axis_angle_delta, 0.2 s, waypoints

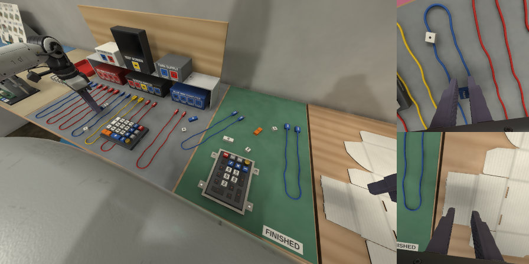R 399 -335 126, 0 0 -100, 2 -100 0, 30. L 358 665 36, 0 0 -100, 18 98 0, 18. Base. Head 25 52. Camera 138 32 458, 56 26 -79, 42 -91 0

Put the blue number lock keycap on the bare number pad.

right position: 0.0 0.0 0.0
left position: 0.0 -4.5 2.0; rotation: -0.03 0.10 -0.99 2.0; gripper: 0.0
base: 0.0 0.0 0.0
